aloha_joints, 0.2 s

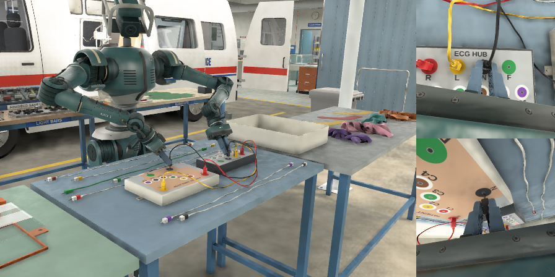R joints 75 55 -103 106 90 -34 -25, 454 -135 75, 20 56 -80, -94 34 0, 12. L joints 68 44 -95 107 32 -59 69, 526 150 73, 60 -10 -80, -19 -98 -3, 12. Torso joints 492. Base. Camera 1469 -1052 523, -64 73 -25, 75 66 2
[1.189, 0.762, -1.654, 1.867, 0.564, -1.038, 1.206, 0.11, 1.316, 0.952, -1.794, 1.853, 1.563, -0.597, -0.429, 0.11, 0.492, 0.000, 0.000, 0.000]

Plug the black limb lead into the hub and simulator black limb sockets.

[1.187, 0.755, -1.662, 1.850, 0.562, -1.026, 1.207, 0.00, 1.330, 0.938, -1.830, 1.837, 1.573, -0.574, -0.435, 0.00, 0.492, 0.000, 0.000, 0.000]
